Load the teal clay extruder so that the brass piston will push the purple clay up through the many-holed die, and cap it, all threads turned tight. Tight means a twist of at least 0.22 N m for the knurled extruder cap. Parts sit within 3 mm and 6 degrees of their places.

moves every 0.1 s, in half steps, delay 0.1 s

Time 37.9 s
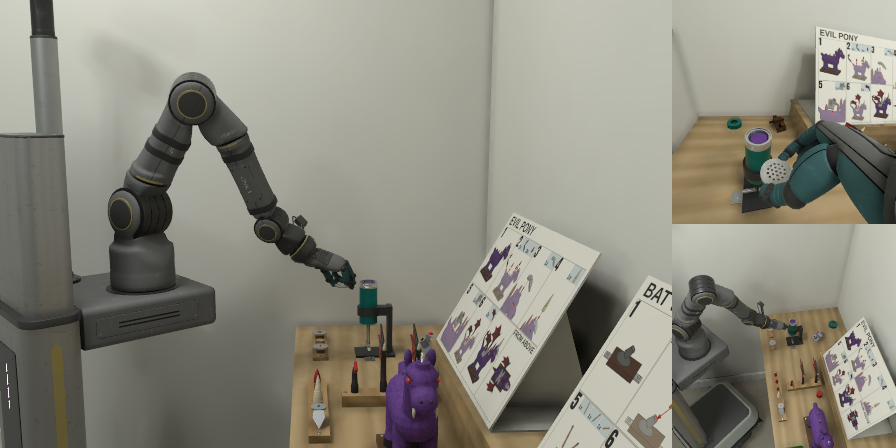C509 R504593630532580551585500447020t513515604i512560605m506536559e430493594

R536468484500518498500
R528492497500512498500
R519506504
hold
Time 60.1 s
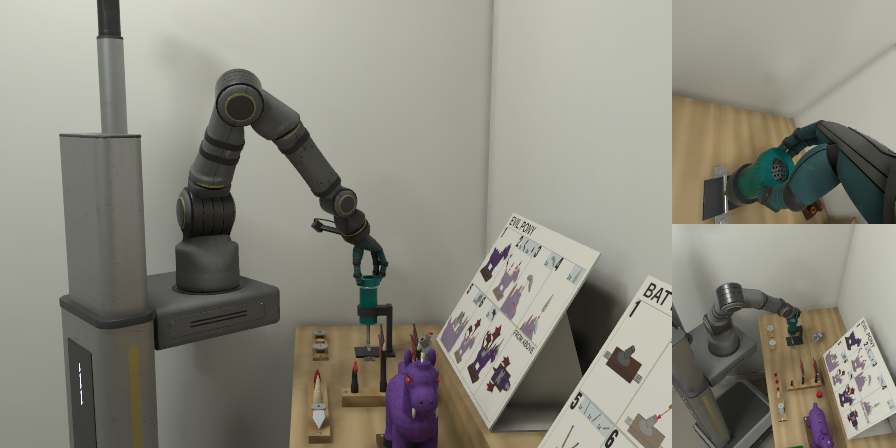C509 R518593637500600500573500569044t513511604i520567605m506568605e454493582

R502502500500474500500t500499500i500501500m500502500
R500502500500440500500t500499500i500502500m500502500e534580397
R502500500500406500500t500498500i500503500m500503500
R502500500500380500500t499495500i500505500m500505500
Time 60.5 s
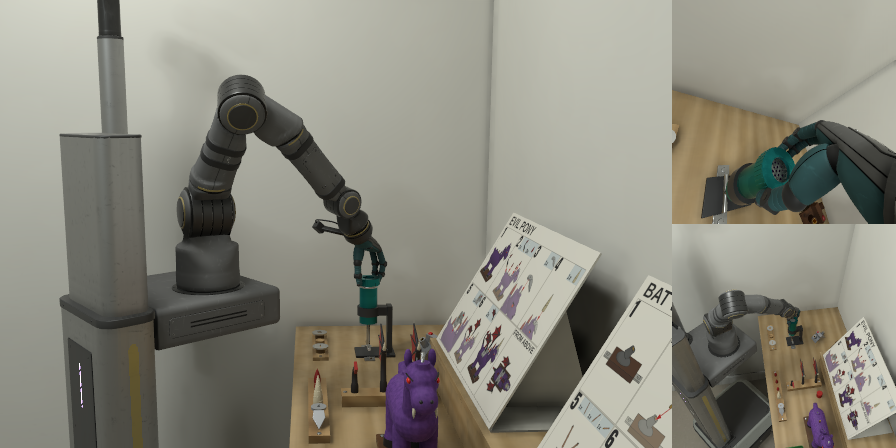C509 R518593637500600500562500579049t513508604i520569605m506570605e457498575

R504500498500368500500i500503500m500503500
R502500500500362500500t499498500
R502500500500360502500
R500502500500358502500t500501500
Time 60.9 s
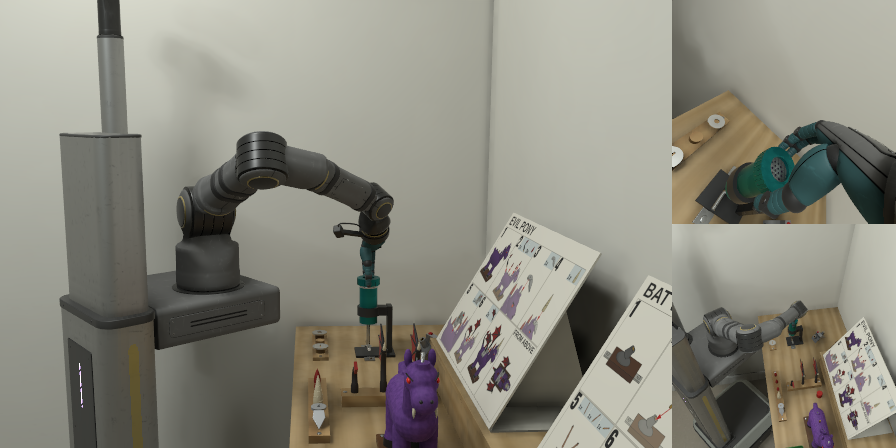C509 R518593637501600499496501600056t513504605i520573605m506573605e468524559

R500500502500358502500
R500500502500358500500
R500498504498360500500
R500498504498360500500
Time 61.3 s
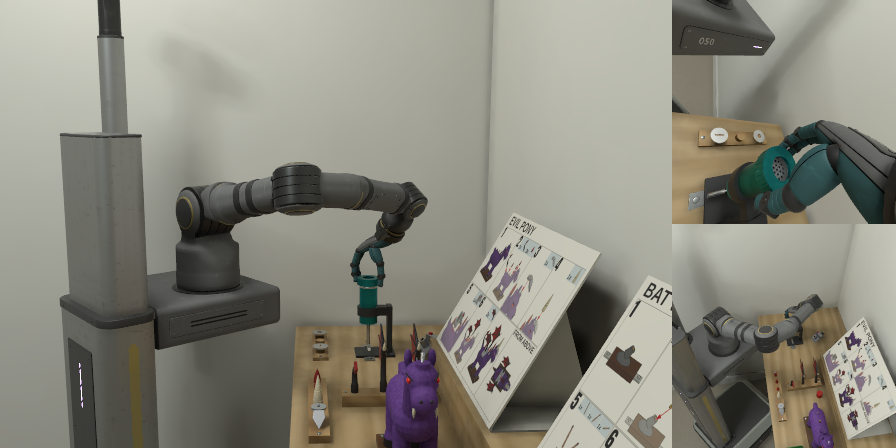C509 R518594637501600501425500566056t513505605i520573605m506573605e483535568

R500498504498360500500
R500498502498358500500e532466599
R500498502498358498500e514432599
R500496502498360498500e497410595
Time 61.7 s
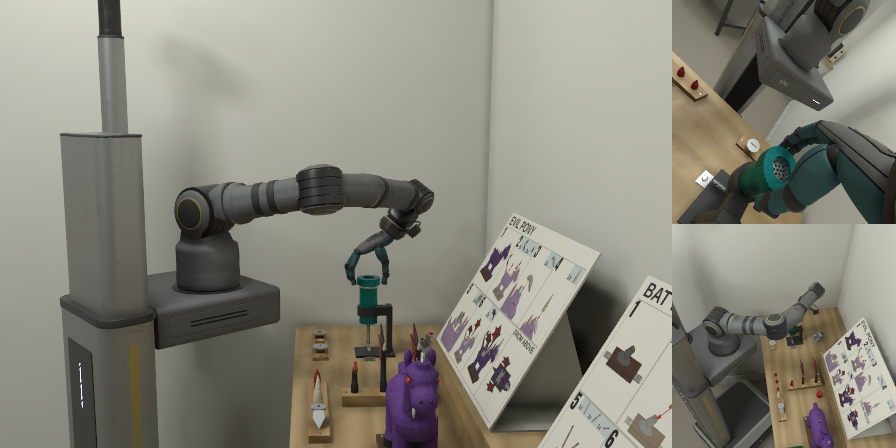C509 R518594637500600501400500493056t513505605i520573605m506573605e492536584

R500494502498360498500e484406583
R500494502498360500500e471410564
R500496500498360500500
R500498500498360500500
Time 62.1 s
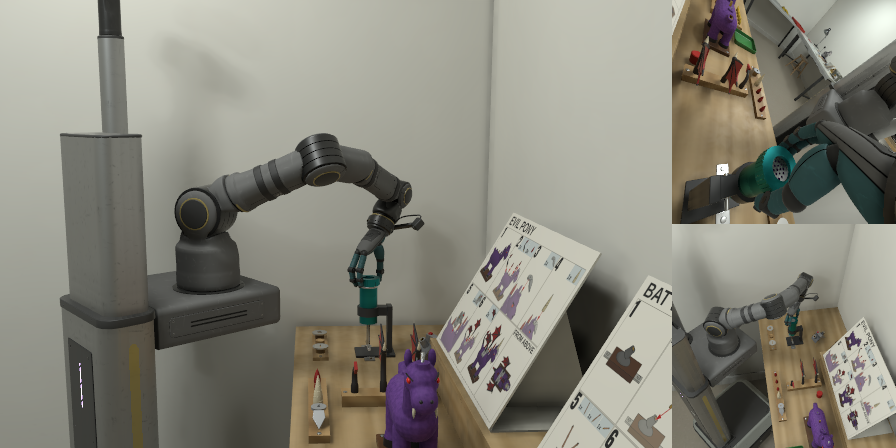C509 R518594637500600501436501423056t513505605i520573605m506573605e491522598

R500498500500360500500
R500498500500360500500
R500498500500360500500e454452455
R500498500500360500500
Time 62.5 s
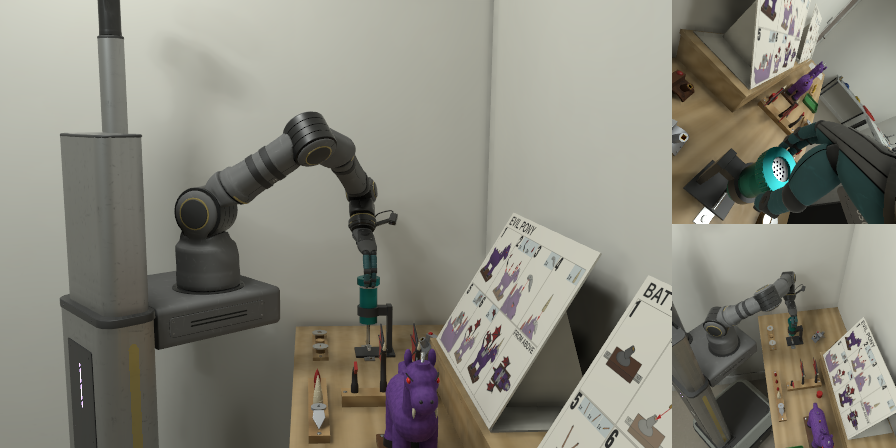C509 R518593637500600501510501401056t513505605i520573605m506573605e485512598

R500498500500360500500e441460429
R498498500500360498500
R498500500500364498500e429476410
R498500500500400498500
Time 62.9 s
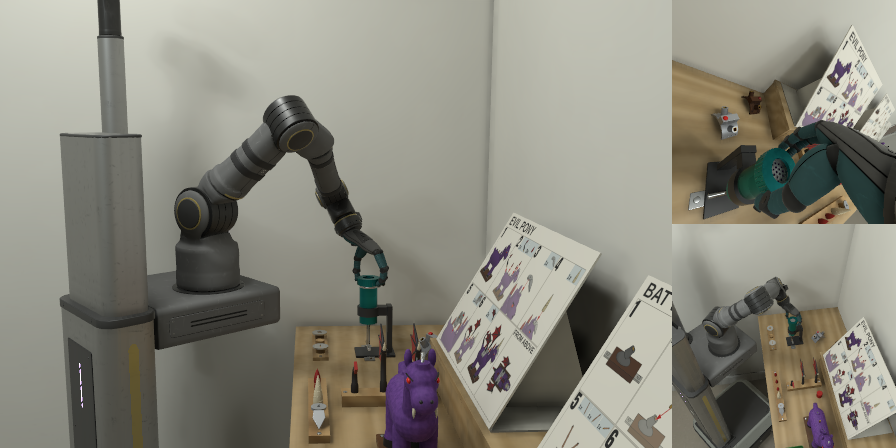C509 R518593637500600500579501438056t513505605i520573605m506573605e476505587

R498500500500442500500
R500498502500478500500
hold
hold
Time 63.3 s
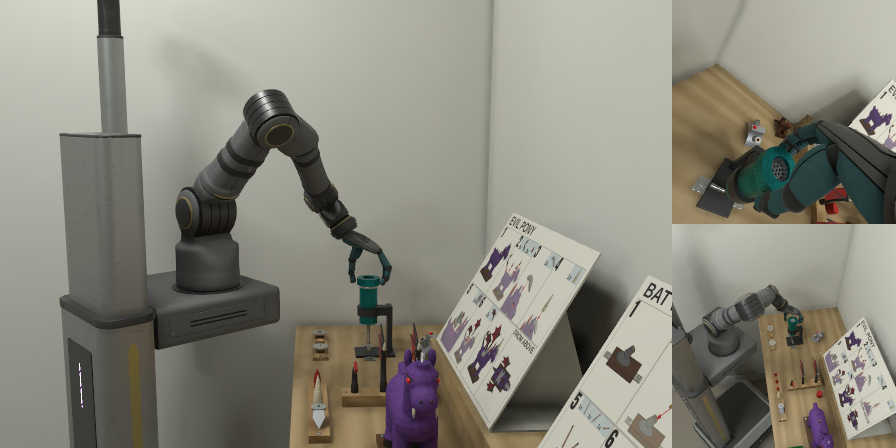C509 R518593637500600500598500478056t513505605i520573605m506573605e469503579

hold
R502500500t500505500i500495500m500495500
R502500500500502500500
R502500500500506500500t500505500i500495500m500495500
R500500500500510500500t500504500i500495500m500495500
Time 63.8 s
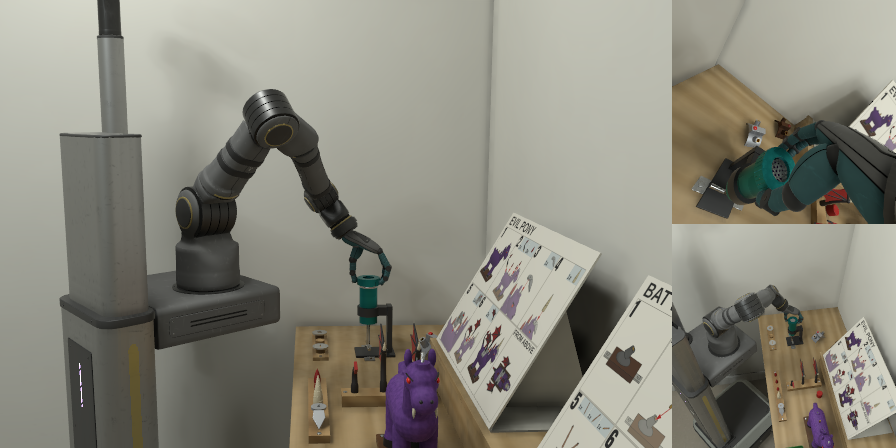C509 R518593637500600500598500478048t513508605i520569605m506570605e469503579

R500500500500518500500t500501500i500499500m500499500
R500500500500532500500t501508499i500496500m500496499
R500500500500564500500t502516498i499493499m499493498e538510544
R502500500500598500500t502521497i499490499m499490498
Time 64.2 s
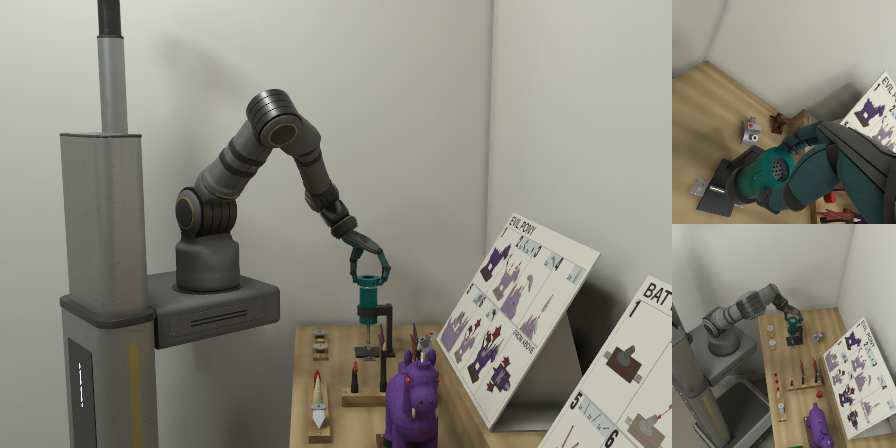C509 R518593637500600500594500466046t512510604i520568605m506568605e470503581

R502500502500622500500i499490499
R500500500500632500500t502522496i499488499m500489498e563538575
R500500500498636500500
R500500500498636502500
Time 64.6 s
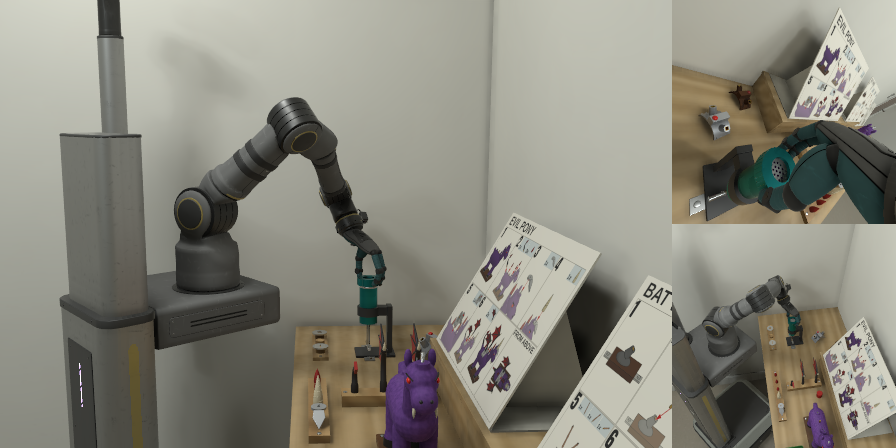C509 R518593637500600501553501415044t512511604i520567605m505567605e479507592

R500500502498636502500
R500500502500636500500e538548530
R500500502500636500500
R500500500500638500500
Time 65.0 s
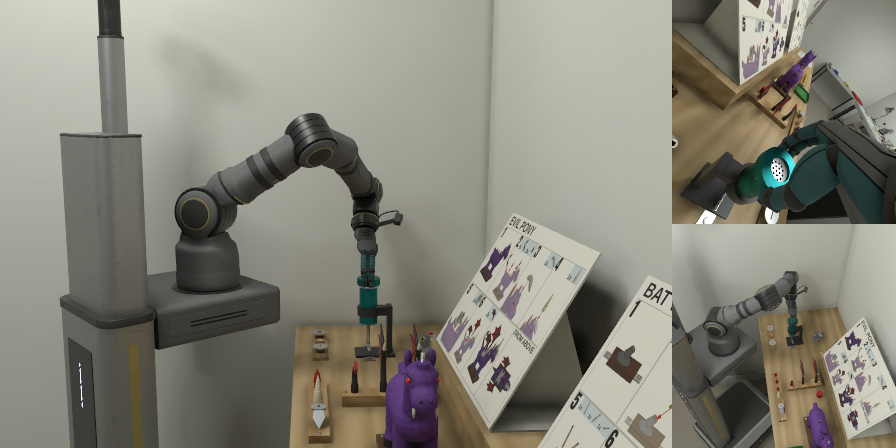C509 R518593637500600500478500402044t512511604i521568606m505568605e487514600

R500500500500638502500
R500500500500636502500
R500500500500636500500
R502500500500636500500e496512446
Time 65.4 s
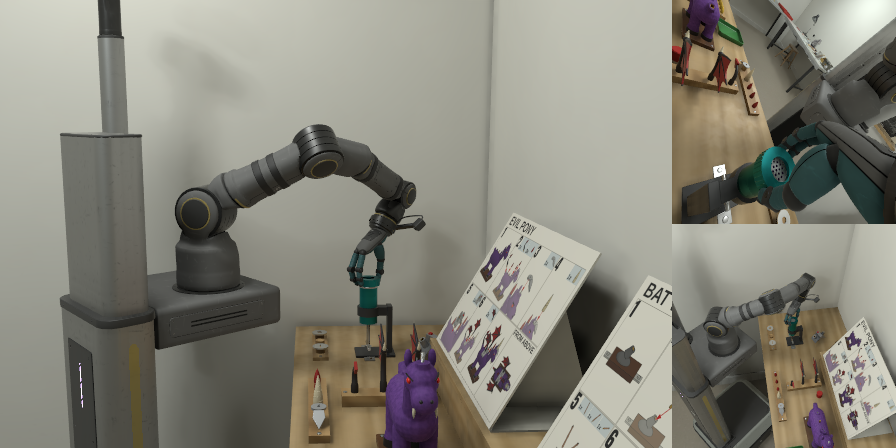C509 R518593637500600500416500446044t513511604i520567606m505567605e490519599

R502500500500636500500e490524417
R502502500500636500500e483540389
R500500500500636500500e472554370
R500500500502638500500e455556364
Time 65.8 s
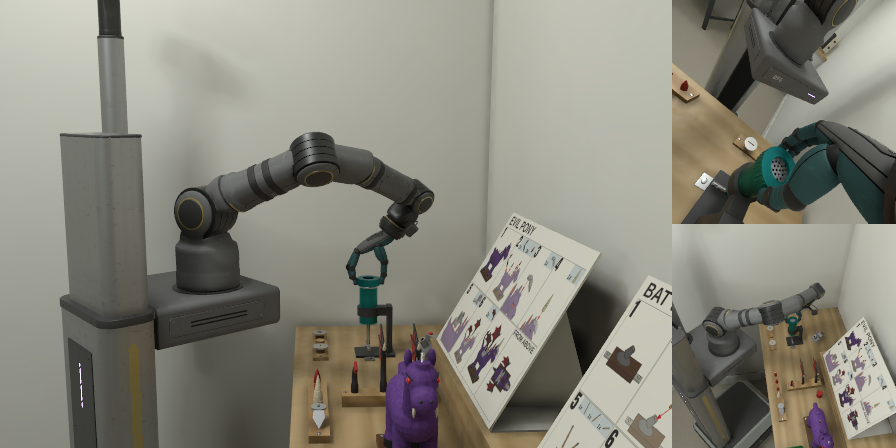C509 R518594637500600499402501521044t513511604i520567606m505567605e489523588

R502500500502638500500e441544374
R502500500502638500500e424518390
R502500500502636500500e415488412
R502500500502636500500e409466428
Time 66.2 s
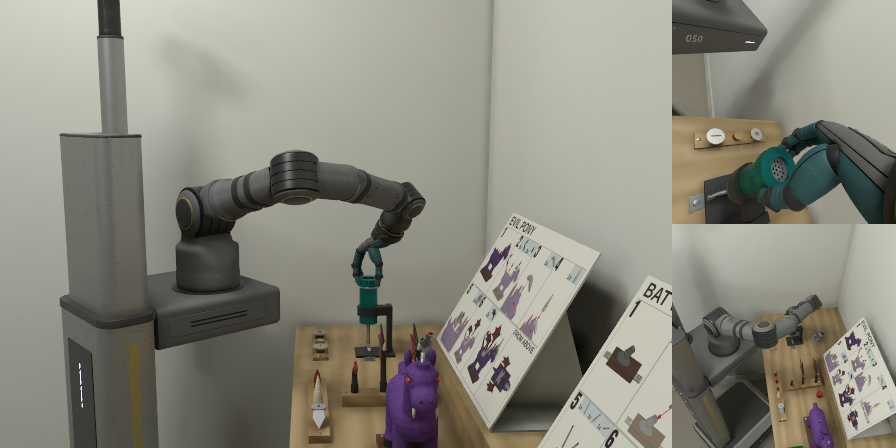C509 R518594637500600499445501584044t512511604i520567606m505567605e481530567

R500500500502634498500
R500498500502632498500
R500500500500628498500
R498500502500624500500
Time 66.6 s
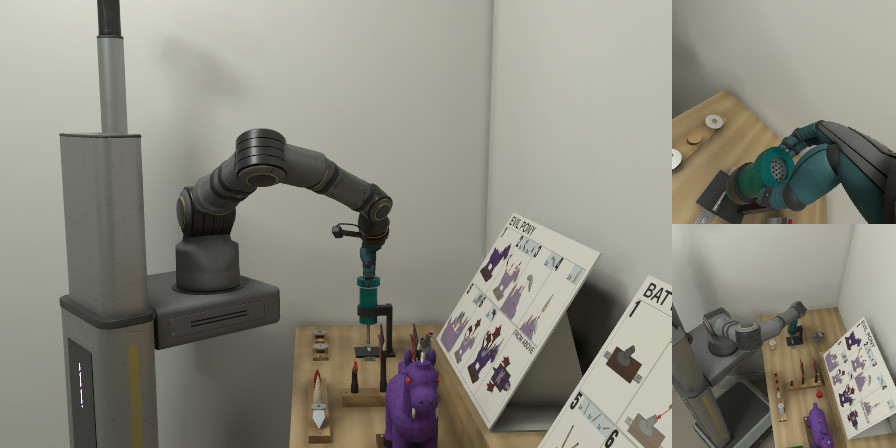C509 R518594637500600500519501598044t513511604i521567606m505567605e466520559

R498500500502596500500
R500500500502558498500
hold
hold
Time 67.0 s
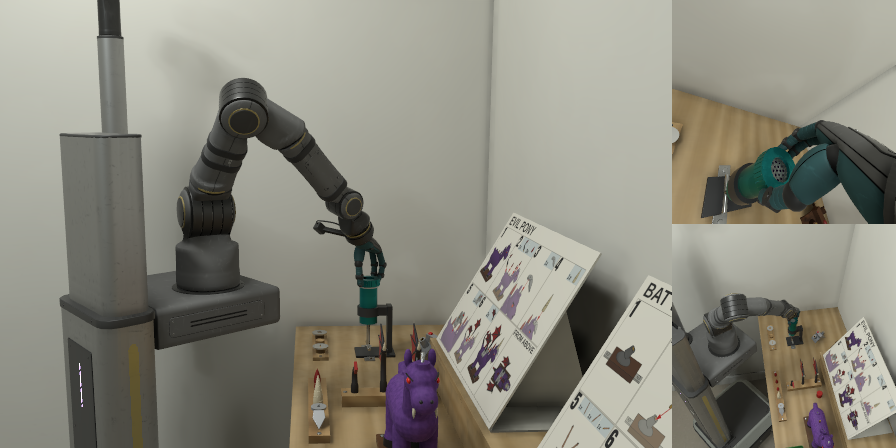C509 R518594637500600500564500577044t512511604i520567606m505567605e457498575

Rt504522496i498488498
hold
Rt502514498i499492499m500493499
R500500500500498500500t500503500i500498500m500498500
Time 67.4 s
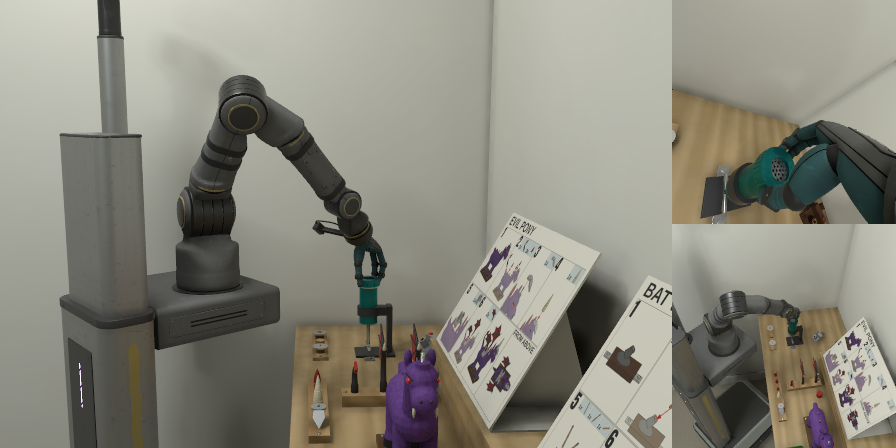C509 R518594637500600500565500576044t513511605i520567605m505567605e456497577

R500500500500492500500t499499500i501501500m500501500
R500500500500484500500t499499500i500501500m500501500
R500500500500468500500t499498500i500502500m500502500
R500500502500434500500t499498500i500502500m500503500e535596409
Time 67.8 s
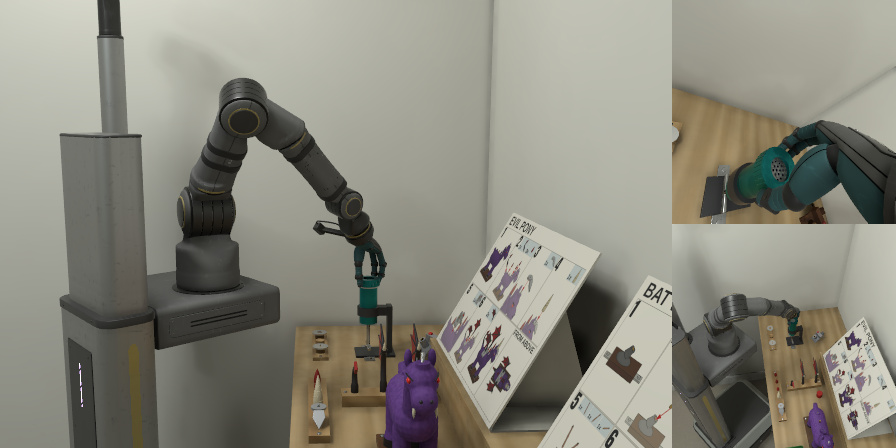C509 R518594637500600500561500579048t513509605i520569606m505569606e457498575

R502498500500400500500t500495500i500505500m500505500
R504498500500376500500t500497500i500504500
R502500500500366500500i500502500m500502500
R502502500500362500500
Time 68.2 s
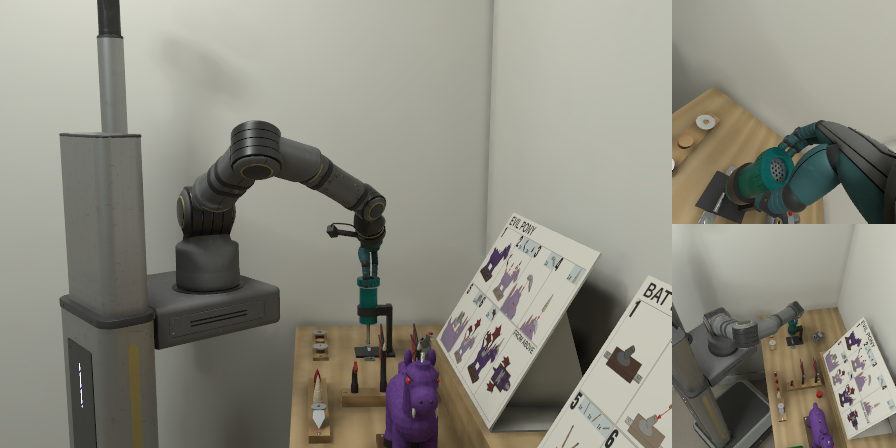C509 R518593637501600500511500599056t512505605i520573606m505574606e464517560

R500502500500360502500
R500500502498358502500
R500500502498358500500
R500498504498360500500
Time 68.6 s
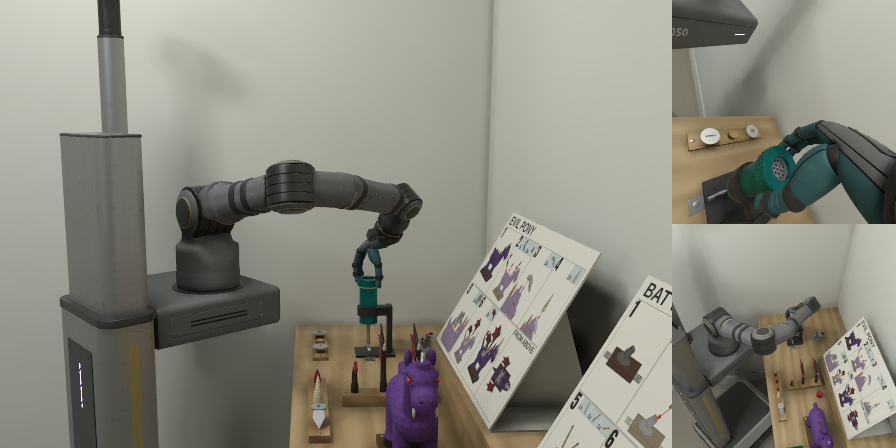C509 R518594637500600500437500577056t512505605i520573606m505574606e479534563

R500498502498360500500e566520599
R500498502498360500500
R500498502498360500500e538480598
R500498504498360500500e520440600
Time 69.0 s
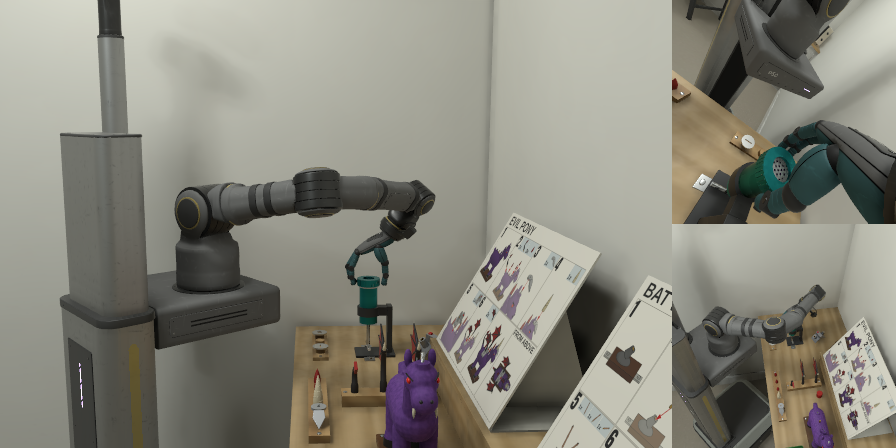C509 R518594637500600501400500509056t512505605i520573606m505574606e490538579

R500496504498360498500e502410598
R500494504498360498500e486402588
R500496502498360498500e476410569
R500496500498360500500
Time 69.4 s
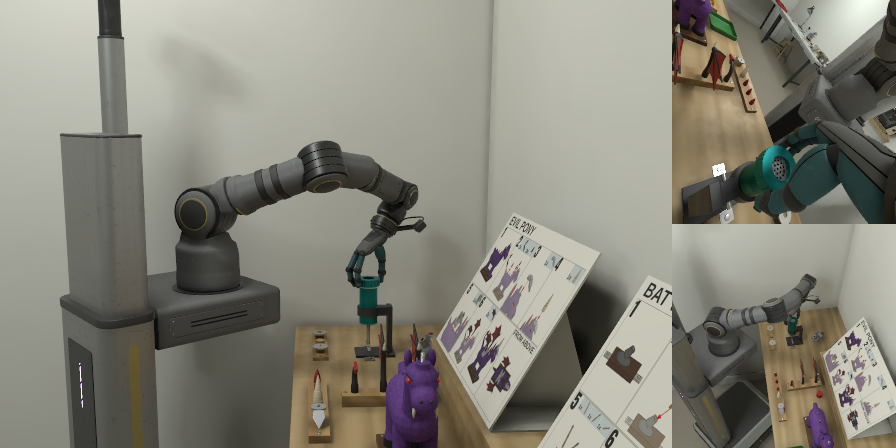C509 R518594637500600501424501435056t512505605i520573606m505574606e492527594

R500498500500360500500
R500498500500360500500
R500498500500360500500
R500498500498360500500e461454458
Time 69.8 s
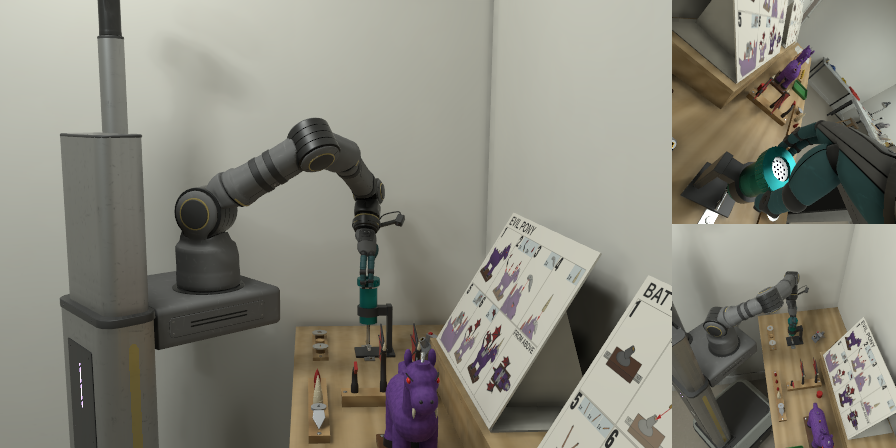C509 R518594637500600501494501400056t512505605i520573606m505574606e488516599

R500498500498360500500
R500498500500360498500e445460430
R500498500500360500500
R498500500500360500500e428474406
